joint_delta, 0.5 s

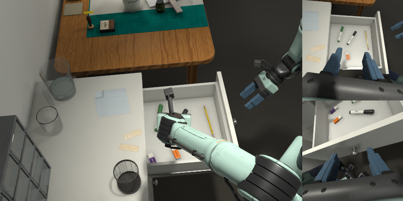R joints 5 22 -36 133 73 52 37, 264 -220 148, 35 65 -67, 67 -67 -31, 66. L joints -4 -7 -3 123 25 35 102, 337 127 355, 40 -53 -75, -81 -59 -1, 49. Torso joints 284. Camera -64 596 1272, 44 -41 -80, -75 -66 -7

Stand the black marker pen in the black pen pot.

R475412467481385516620500 L497767501359544506305500
